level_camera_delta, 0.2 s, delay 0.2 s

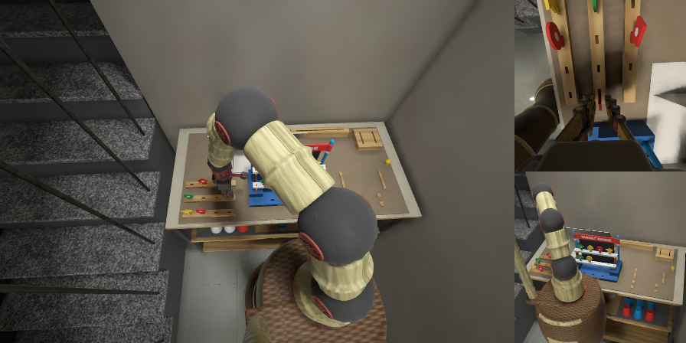R -128 957 416, 1 100 0, -4 0 100, 20. Base. Camera 1035, 0 88 48, 100 0 0

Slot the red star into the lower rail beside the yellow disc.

R499513501500500500480 B500500500
